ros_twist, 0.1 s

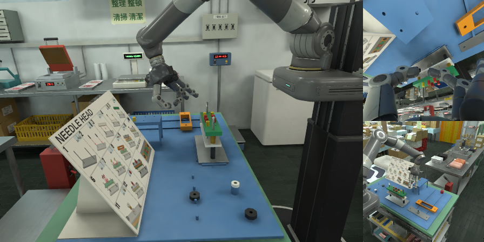R 584 -1 183, -29 21 -93, -67 -75 4, 18, tips 0 -22 158, 30 124 157, 0 20 160, -30 123 159. Base. Camera 541 902 458, 1 -94 -35, -100 0 -3

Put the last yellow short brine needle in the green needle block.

twist: {linear: {x: 0.126, y: -0.002, z: -0.014}, angular: {x: 0.11, y: 0.04, z: -1.28}}
gripper: {position: 0.018}
thumb: {thumb_x: 0.000, thumb_y: 0.000, thumb_z: 0.000}
index: {index_x: 0.000, index_y: 0.000, index_z: 0.000}
middle: {middle_x: 0.000, middle_y: 0.000, middle_z: 0.000}
ring: {ring_x: 0.000, ring_y: 0.000, ring_z: 0.000}
cmd_vel: {linear: {x: 0.000, y: 0.000}, angular: {z: 0.00}}
